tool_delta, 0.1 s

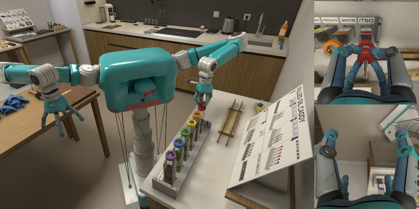R -394 487 585, 0 100 0, 95 0 32, 126, tips 0 -73 123, 72 0 123, 0 72 123, -72 0 123. L 235 560 831, 0 100 0, -27 0 96, 26, tips 0 18 123, 20 0 122, 0 -22 123, -19 0 122. Base. Camera 1627, -1 57 82, 100 2 0

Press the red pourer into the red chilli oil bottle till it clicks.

R500500500t500500500i500500500m500500500r500500500 L500501507500500500485t500477486i467499478m502535477r531499480 B500500500
